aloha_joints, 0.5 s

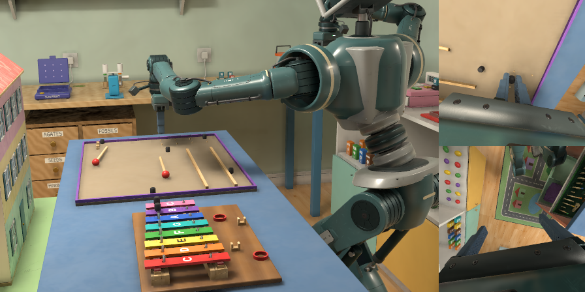R joints 138 59 -110 121 -59 97 -121, 340 -241 228, 0 0 -100, 0 100 0, 110. L joints 76 49 -66 77 -103 100 85, 543 343 64, 1 0 -100, 86 -50 1, 13. Torso joints 250. Base. Camera -964 1407 505, 73 -63 -26, -66 -75 -2
[1.329, 0.849, -1.153, 1.339, -1.789, 1.749, 1.477, 0.12, 2.409, 1.036, -1.927, 2.106, -1.027, 1.694, -2.114, 1.00, 0.250, 0.000, 0.000, 0.000]

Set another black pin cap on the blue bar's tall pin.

[1.292, 1.226, -1.064, 1.675, -1.645, 1.815, 1.459, 0.00, 2.409, 1.036, -1.927, 2.105, -1.028, 1.694, -2.115, 1.00, 0.250, 0.000, 0.000, 0.000]
